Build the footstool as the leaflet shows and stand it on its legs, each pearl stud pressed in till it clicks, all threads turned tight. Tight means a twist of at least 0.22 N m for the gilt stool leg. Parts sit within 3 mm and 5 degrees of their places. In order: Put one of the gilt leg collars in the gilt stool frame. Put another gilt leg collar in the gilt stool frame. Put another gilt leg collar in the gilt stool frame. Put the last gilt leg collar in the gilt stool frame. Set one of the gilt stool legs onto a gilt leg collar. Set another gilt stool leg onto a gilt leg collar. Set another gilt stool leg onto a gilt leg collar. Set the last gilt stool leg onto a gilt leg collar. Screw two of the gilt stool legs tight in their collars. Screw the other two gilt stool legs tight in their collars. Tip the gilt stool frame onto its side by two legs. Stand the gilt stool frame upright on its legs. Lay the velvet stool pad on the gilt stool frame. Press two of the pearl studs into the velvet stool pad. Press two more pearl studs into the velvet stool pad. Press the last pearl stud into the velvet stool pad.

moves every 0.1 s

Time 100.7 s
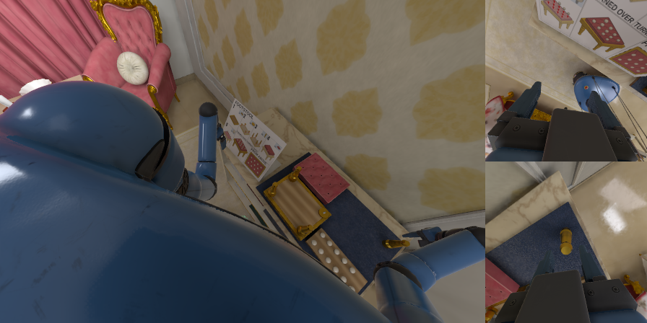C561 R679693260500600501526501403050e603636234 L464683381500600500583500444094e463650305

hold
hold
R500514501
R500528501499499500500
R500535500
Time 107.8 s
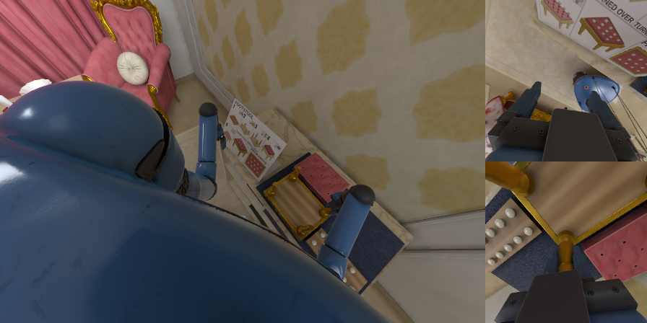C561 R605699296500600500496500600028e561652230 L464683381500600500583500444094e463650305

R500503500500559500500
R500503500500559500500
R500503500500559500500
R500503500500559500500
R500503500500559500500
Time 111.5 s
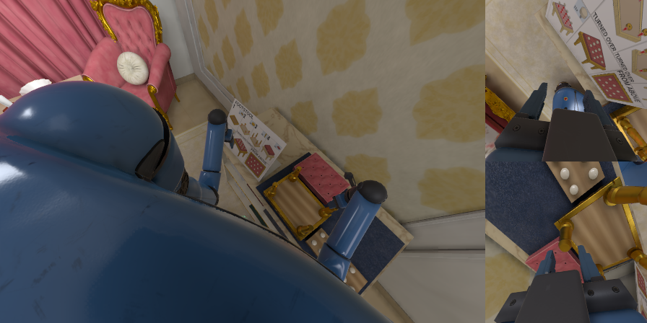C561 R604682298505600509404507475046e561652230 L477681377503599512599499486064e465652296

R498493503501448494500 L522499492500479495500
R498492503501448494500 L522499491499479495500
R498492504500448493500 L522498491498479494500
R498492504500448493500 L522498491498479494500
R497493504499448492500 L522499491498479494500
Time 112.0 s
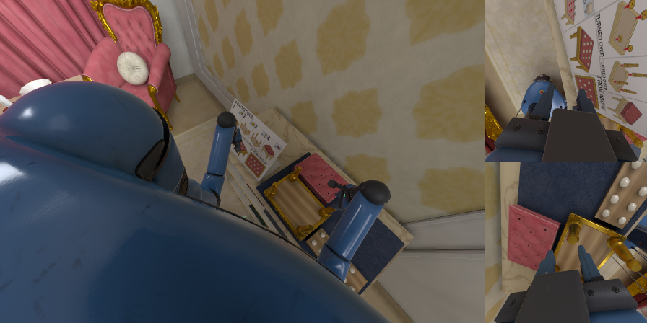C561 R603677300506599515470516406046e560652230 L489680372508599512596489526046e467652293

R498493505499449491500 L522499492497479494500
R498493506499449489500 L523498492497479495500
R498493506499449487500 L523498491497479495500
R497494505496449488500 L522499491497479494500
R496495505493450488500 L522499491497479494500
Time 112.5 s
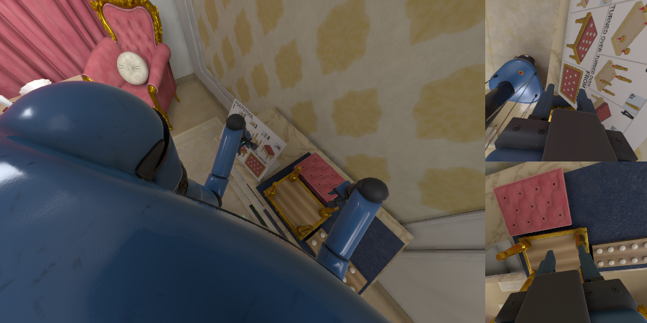C561 R601673304511598518564507423046e560652230 L502678368513598511576483562046e468653292

R496496506493450487500 L522499491496479495500
R496496507494450487500 L522499492496479495500
R496497507493451487500 L522498492496478495500
R496497507491451486500 L522498491496478496500
R496498507490450487500 L522498491496479496500
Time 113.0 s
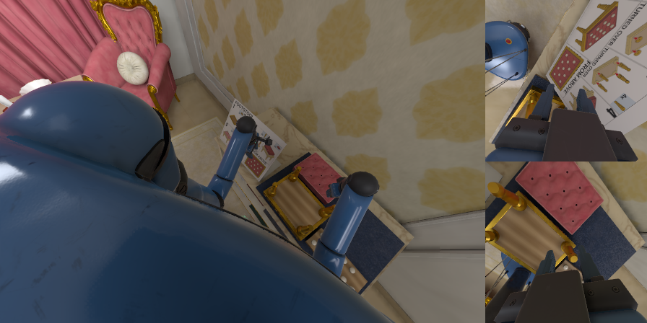C561 R599670307519597518598479508046e559652232 L514677363517598510543483589046e470652291

R496498507488450489500 L522499492496479496500
R495499507488450490500 L522499492496479497500
R495499508489450490500 L522499492496478497500
R495499508490450490500 L522499491496478497500
R495499507490450491500 L521498491496479498500
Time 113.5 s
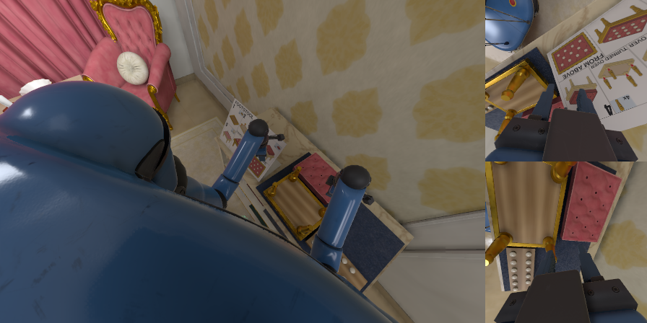C561 R596669311522596517543475586046e559652235 L526676358518598510503489599046e473652292

R494499507490450493500 L521498491496479499500
R493499508489449494500 L521499492497479500500
R494500508491448494500 L520499492497480500500
R494501508493448495500 L519499492497481500500
R493503508494449496500 L516499494498485500500
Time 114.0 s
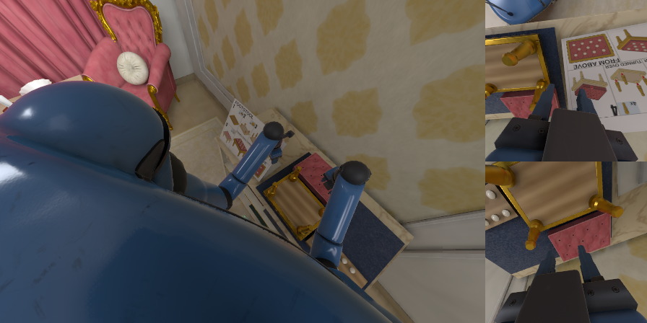C561 R593669316515597519449491586046e560651238 L537674354514598511466495594046e479651294

R493505507495452498500 L513499494498489500500
R494511506494468501500 L512499494498490500500
R495516504494486502500 L512500495499491501500
R497512502496496502500 L507501498
L502501499500499500500
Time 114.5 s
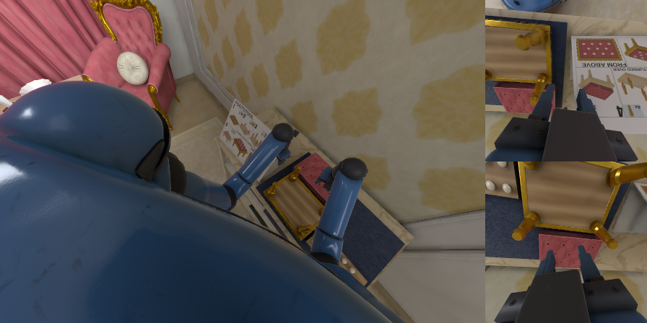C561 R590674318506599515420496559046e561650241 L542674352511599511453496588046e482650295

R500501500500500500500
hold
B499500499
B496504493
B489511481
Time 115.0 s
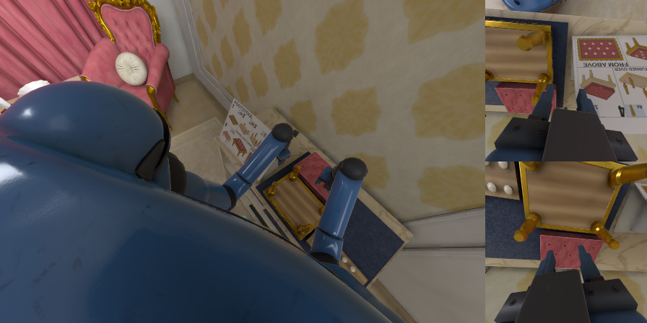C561 R590674318506599515420496559046e561650242 L542674351511599511453496588046e482650295

B481519467
B475525456
B471530447
B467534442
B466535440
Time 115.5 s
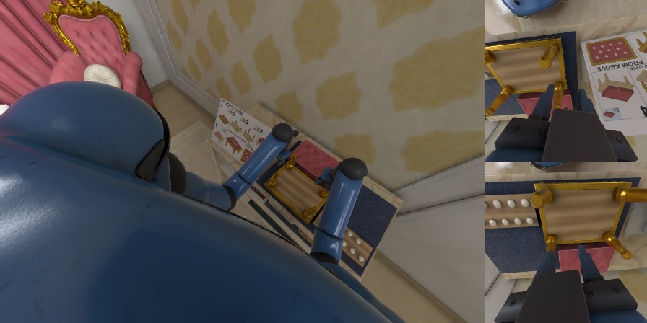C561 R591674318506599515420496559046e564650244 L542674352512599511453496588046e484650296

B468533441
L501502502 B472530446
B476526455
B482519467
B489511480
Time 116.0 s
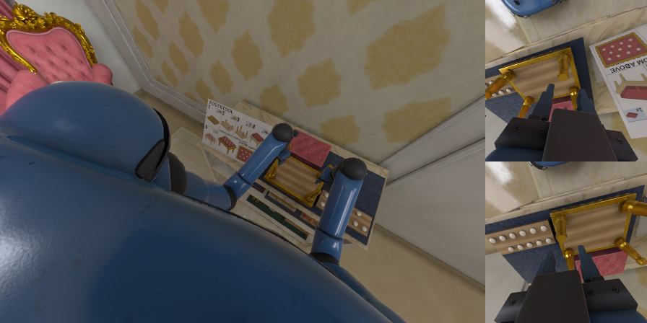C561 R591673318507599515420496559046e563650242 L543674352512599511453496588046e484650296

hold
hold
hold
hold
hold
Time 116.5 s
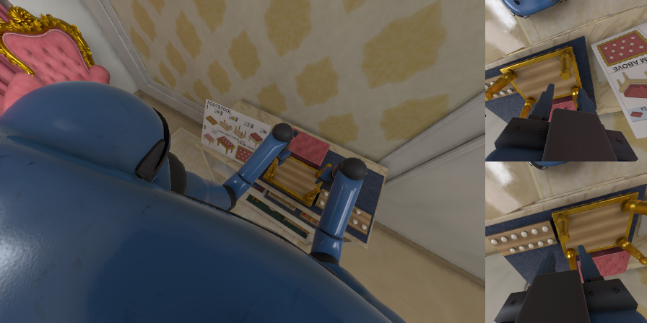C561 R590674318506599515420496559046e560650241 L542674352511599511453496588046e481650295

hold
R498501499 L498502499
R500508500e501506501 L500508500e501506501
R501516500e501515502 L502516500e502515501
R501521500e501520502 L501520500e502520502
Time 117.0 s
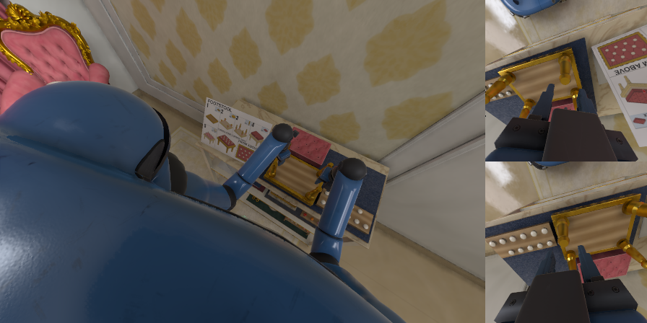C561 R590674318506599515420496559046e561649241 L543674352512599511453496588046e482649295

R501519501e501518502 L500519501e502518502
R500513500e501512502 L500513501e501512501
hold
hold
hold
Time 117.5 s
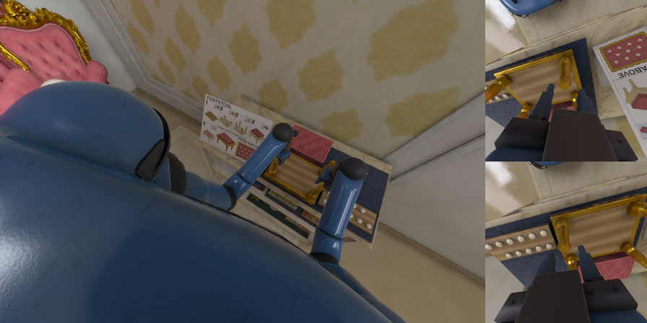C561 R591674318506599515420496559046e561650241 L543674352512599511453496588046e483650295

hold
hold
hold
hold
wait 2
R500501500
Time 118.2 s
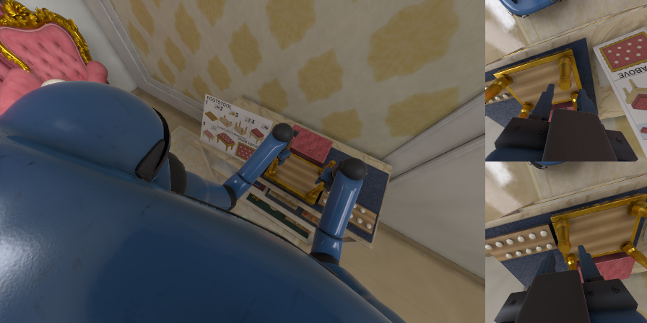C561 R591674318506599515420496559046e561650241 L543674352512599511453496588046e483650295

L501501499
hold
hold
hold
R499512499497500501500 L498511498498500503500
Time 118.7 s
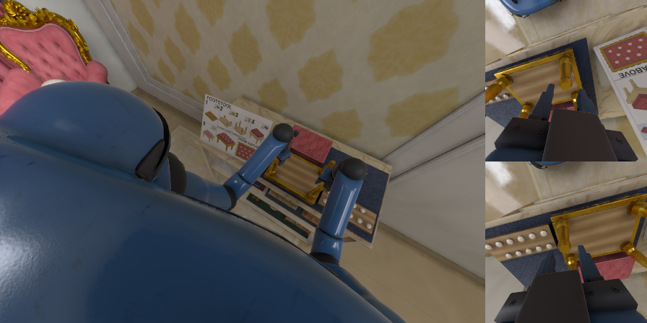C561 R591674318506599514420496559046e561650241 L543674351511599510453496588046e483650295

R498524497493500503500 L497523495495500506500
R499531497490500504500 L497531496493500507500
R500533498490500504460 L498534498493500507460
R499527498494500503460 L499528499495500505460
R499518499498500501460 L500518499498500502460
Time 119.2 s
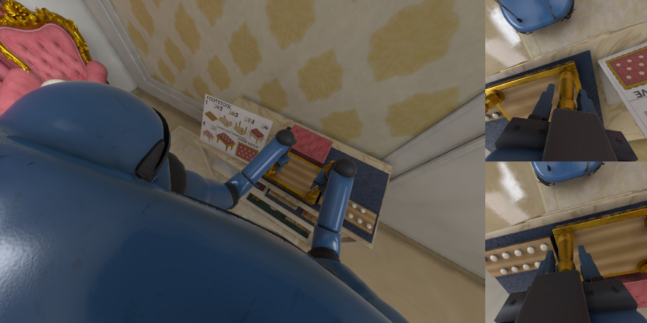C561 R590689316500600500420500560046e562649243 L541689350500600499453500588046e484649296

R500509499 L499508499
R500502499501504500461 L499503499501505499460
R499500500501525500500 L500501499500525499470
R499501500500547500500 L500501499500547500500
R499501500500556500500 L500501499500557500500
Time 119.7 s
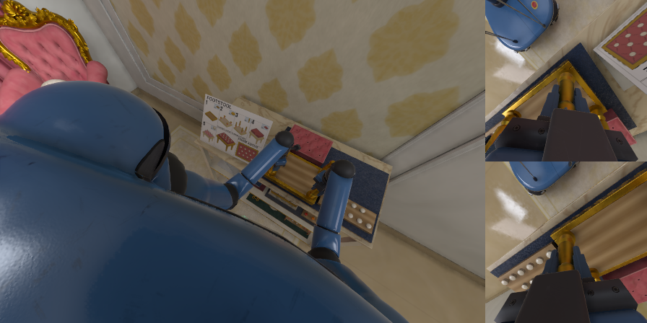C561 R590691317500600500456500590028e562649244 L541691350500600500500500600028e484649296

R499501500500559500500 L500501499500559500500
R499501500500559500500 L500501500500559500500
R499501500500559500500 L500501500500559500500
R499501501500559500500 L500501500500559500500
R499501501500559500500 L500501501500559500500
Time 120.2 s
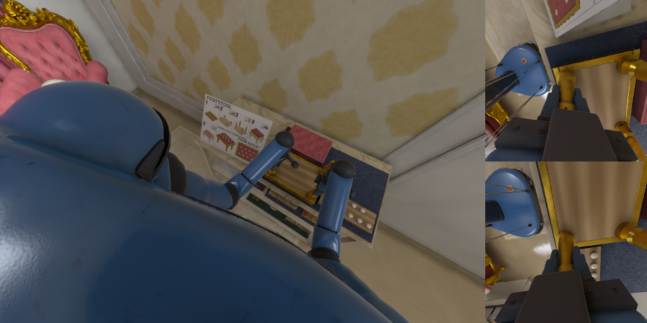C561 R590691317500600500553500585028e562649244 L541691350500600500584500554028e484649297

R499501501501559500500 L500501501500559500500
R499501501501559500500 L501501501500559500500
R499501501500559500500 L501501501500559500500
R499501501500559500500 L501501501500559500500
R499501501500559500500 L502501501500559500500
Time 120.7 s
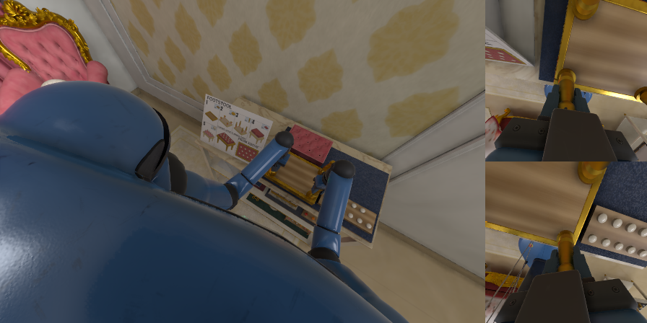C561 R590691317500600500598500478028e562649244 L541691350500600500578500438028e484649296

R500501501501559500500 L502501501500559500500
R500501501501558499500 L502501501500559499500
R500501501500559499500 L503501501500559499500
R500501501500559500500 L503501500500559499500
R500501501500559500500 L503501500500559499500
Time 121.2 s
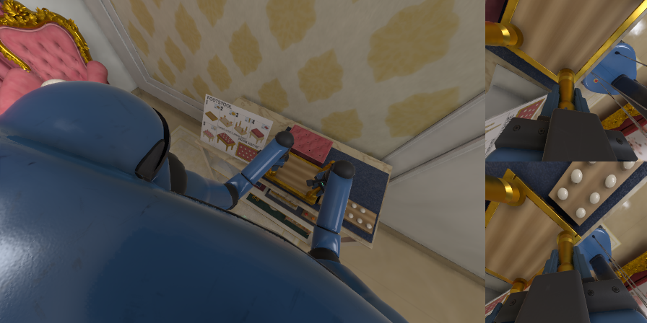C561 R590691317500600500523500403028e562649243 L541691350499600500478500402028e484649296

R500501501500559500500 L503501499500559499500
R500501501500559500500 L503501499500559499500
R500501501500559500500 L503501499499559499500
R500501500500558500500 L502501498499559499500
R500501500500558500500 L502501498499559500500
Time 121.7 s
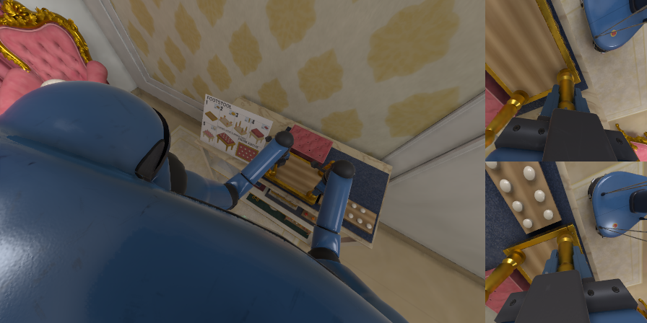C561 R590691317500600500430500429028e562649243 L541691350500600500406500466028e484649296

R500501500500559500500 L502501498500559500500
R500501500500559500500 L502501498500559500500
R500501500500555500510 L501501498499555500510
R500501500500534500508 L501501498499534500508
R500501500500512500500 L501501498500512500500
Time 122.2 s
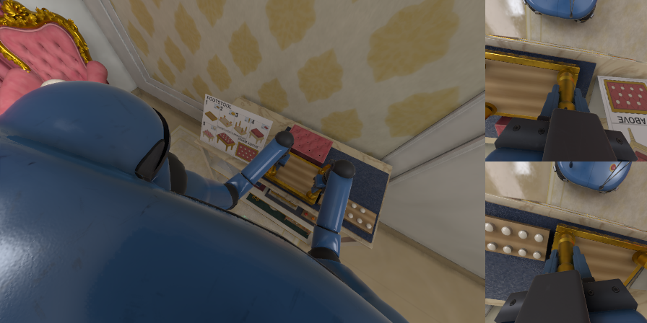C561 R590691317500600500402500518028e562649243 L541691350500600500419500559029e484649296

hold
hold
hold
hold
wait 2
R500501499500475500500 L500501500500475500500
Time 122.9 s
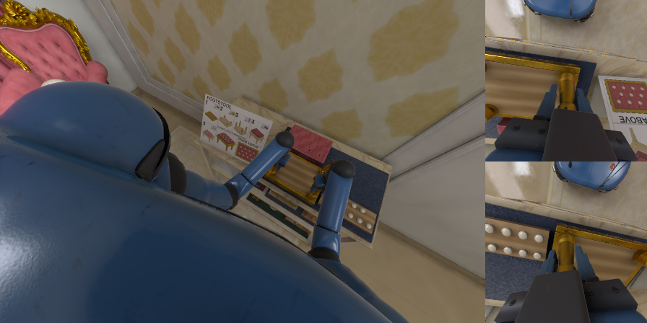C561 R590691317500600500402500518036e562649244 L542691350500600500419500559036e484649296

R500501499500451500500 L500501500500451500500
R500501500500443500500 L499501500500443500500
R500501500500441500500 L499501500500441500500
R500501500500441500500 L500501500500441500500
R500501500500442500500 L500501500500442500500
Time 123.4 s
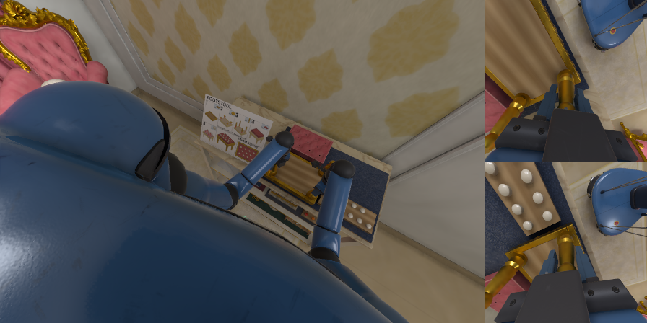C561 R590691317500600500434500425036e562649243 L541691350500600500408500461036e484649296

R500501500500442500500 L500501500500442500500
R500501500500441500500 L500501500500441500500
R500501500500441500500 L500501500500441500500
R499501500500442500500 L500501500500441500500
R499501500499442500500 L500501499500442500500
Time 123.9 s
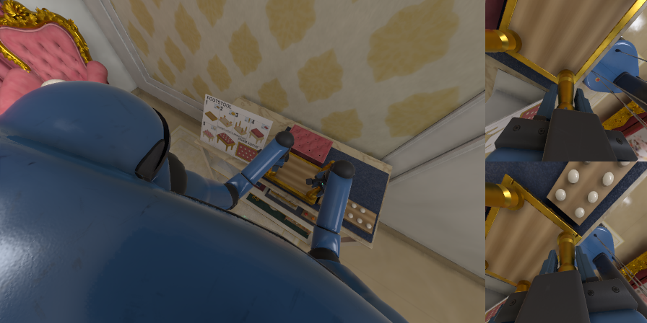C561 R590691317500600501538500408036e562649243 L541691350500600500495500400036e484649296

R500501500499441500500 L500501499500442500500
R500501500500441500500 L500501500500442500500
R500501500500442500500 L500501500500441500500
R500501499500442500500 L500501500500441500500
R500501500499441500500 L500501500500441500500
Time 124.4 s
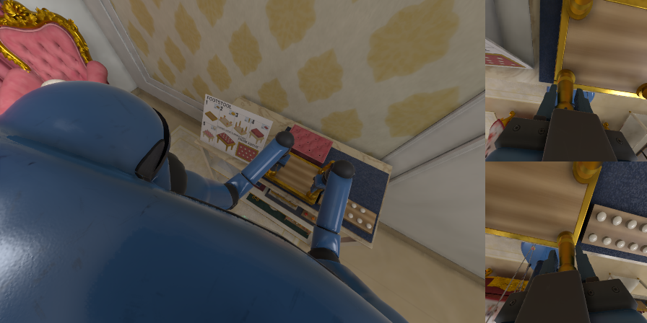C561 R590691317500600501600500494036e562649243 L541691350500600500587500451036e484649296

R500501500499441500500 L500501500500442500500
R500501500500442500500 L500501500500442500500
R500501500500442500500 L500501500500441500500
R500501500500441500500 L500501500500441500500
R500501500500441500500 L500501500500442500500
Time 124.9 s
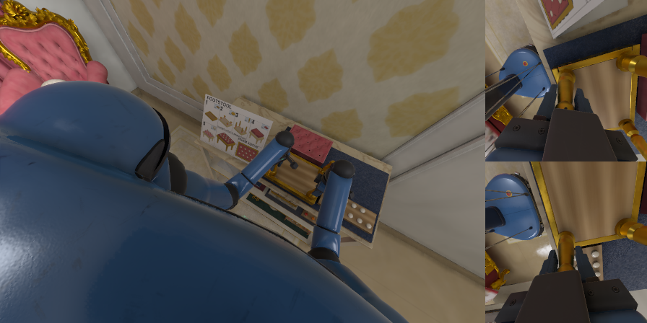C561 R590691317500600500549500587036e562649243 L542691350500600500582501557036e484649297

R500501500500446500464 L500501500500446500464
R500501500500465500500 L500501500500464500500
R500501500500489500500 L500501500501489500500
R500501500500520500500 L500501500501521500500
R500501500500546500500 L500501500500546499500
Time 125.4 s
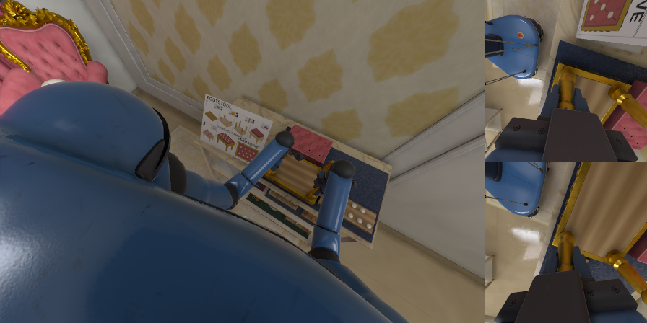C561 R590691317500600500511500599029e562649244 L542691350500600500554500584028e484649297

R500501500500557500500 L500501500500557499500
R500501500500559500500 L500501500500559500500
R500501500500559500500 L501501500500559500500
R500501500500559500500 L501501500500559500500
R500501500500559500500 L501501501500559500500
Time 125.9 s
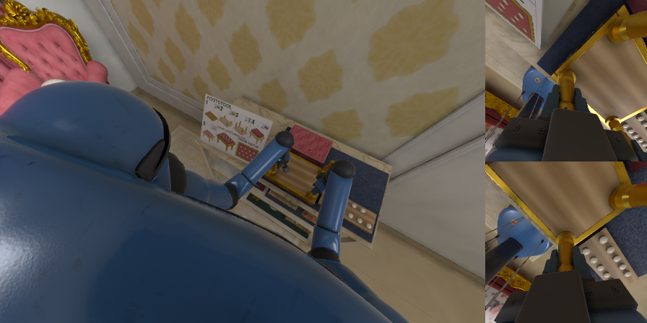C561 R590691317500600500594500534028e562649243 L541691350500600500600500490028e484649297

R500501500500559499500 L501501501500559499500
R500501500500559499500 L501501501500559499500
R500501500500559500500 L502501500500559499500
R500501500500559500500 L502501500500559499500
R500501500500559500500 L502501500500559499500
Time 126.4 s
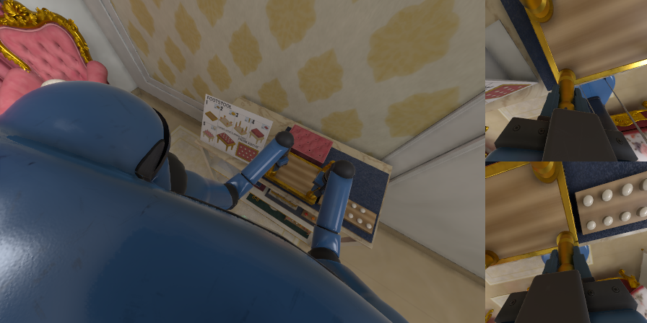C561 R590691317500600500572500430028e562649243 L541691350499600500534500406028e484649296

R500501500500559500500 L502501500500559499500
R499501500500559500500 L502501500500559499500
R499501500500559500500 L502501499500560499500
R499501501500559500500 L502501499499560500500
R499501501500559500500 L502501499499559500500
